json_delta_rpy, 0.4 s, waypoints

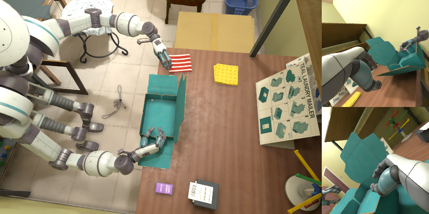R 745 -123 847, 15 98 -13, 98 -13 18, 20, tips 23 39 152, 30 78 154, 7 80 153. L 755 292 893, 43 -53 -73, -39 62 -68, 48, tips 21 -24 153, 30 -92 154, 6 -93 154. Base. Camera 849 -447 1881, -8 41 -91, 99 12 -3

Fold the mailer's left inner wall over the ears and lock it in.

{"right": {"position": {"x": 1.2, "y": 0.3, "z": -4.1}, "rotation": {"roll": 0.3, "pitch": 0.5, "yaw": 0.3}, "grip": 0.20, "thumb": {"thumb_x": -0.9, "thumb_y": -2.1, "thumb_z": 1.3}, "index": {"index_x": 0.0, "index_y": 2.3, "index_z": 0.1}, "middle": {"middle_x": -0.6, "middle_y": 1.1, "middle_z": 0.7}}, "left": {"position": {"x": 32.0, "y": 22.4, "z": -38.1}, "rotation": {"roll": 7.6, "pitch": -15.9, "yaw": -5.1}, "grip": 0.44, "thumb": {"thumb_x": 0.0, "thumb_y": 2.1, "thumb_z": 0.3}, "index": {"index_x": 0.0, "index_y": -2.1, "index_z": 0.2}, "middle": {"middle_x": 0.0, "middle_y": -1.3, "middle_z": 0.2}}, "base": {"forward": -0.3, "left": 0.0, "turn_left": 0.0}}
